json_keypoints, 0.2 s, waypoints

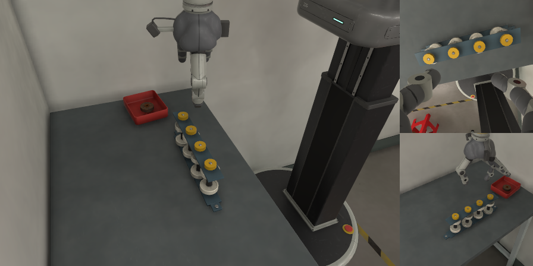R 506 65 264, 0 0 -100, -29 -96 0, 71, tips 0 -48 176, 30 124 157, 0 46 178, -30 125 157. Base. Camera 725 641 629, -29 -72 -63, -94 35 2
{"arm": {"points": [506.5, 65.4, 384.3, 519.4, 109.0, 264.3, 493.0, 21.7, 264.4], "thumb": [0.0, -48.3, 175.6], "index": [30.3, 124.4, 157.0], "middle": [0.0, 46.1, 178.1], "ring": [-30.3, 124.8, 156.7]}, "base": [0.0, 0.0, 0.000]}

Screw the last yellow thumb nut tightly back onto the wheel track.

{"done": true}
